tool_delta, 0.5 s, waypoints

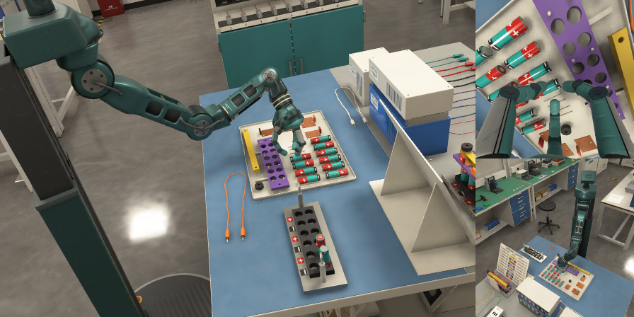R 33 828 1197, 0 100 -9, -59 7 81, 31, tips 0 -23 152, 21 12 153, -21 12 153. Base. Camera 880, -10 57 82, 98 18 0

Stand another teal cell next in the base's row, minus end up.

R498502534500499501501i500500500m500500500
